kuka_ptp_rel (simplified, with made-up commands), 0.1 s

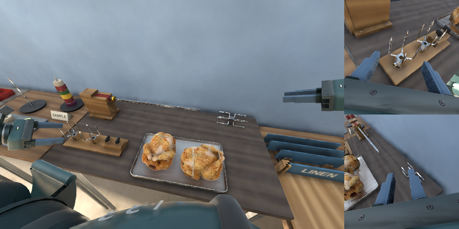R joints 57 44 -31 78 -73 76 -51, 585 -211 227, 30 84 -46, 94 -34 0, 26. L joints 110 125 -119 87 -38 67 -92, 276 562 76, 69 -52 -50, -60 -80 0, 80. Torso joints 390. Base. Camera 108 28 475, 70 25 -67, 34 -94 0

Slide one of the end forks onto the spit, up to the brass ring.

R: PTP_REL {A1 -0.02, A2 0.03, A3 0.01, A4 0.06, A5 0.01, A6 -0.01, A7 0.02}
L: PTP_REL {A1 0.50, A2 -0.51, A3 -1.55, A4 0.94, A5 0.04, A6 -2.10, A7 0.18}
L: GRIP(70.0)
